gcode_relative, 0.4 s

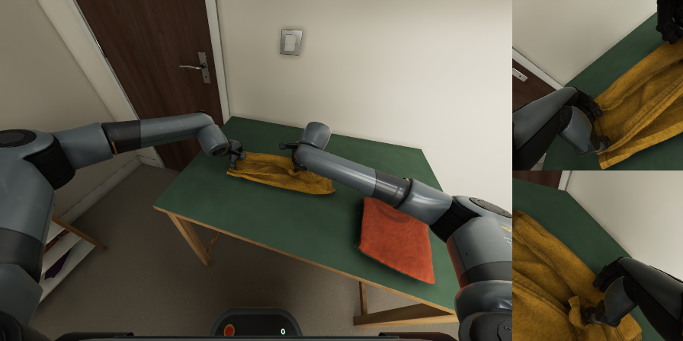R 635 -164 44, -4 0 -100, 99 -13 -4, 39, tips 17 19 124, 26 74 125, 6 75 125, -15 75 121. L 655 84 36, 7 -1 -100, -97 23 -7, 37, tips 17 -20 124, 26 -74 125, 6 -73 125, -15 -74 121. Base. Head 0 46. Camera 131 0 524, 70 0 -72, 0 -100 0

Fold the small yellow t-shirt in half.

T1 G91 G1 X21.3 Y-8.0 Z1.0 A-1.0 B-6.4 C1.0 S39.2
T2 G91 G1 X13.7 Y-4.8 Z2.6 A-1.1 B-4.4 C0.0 S36.8
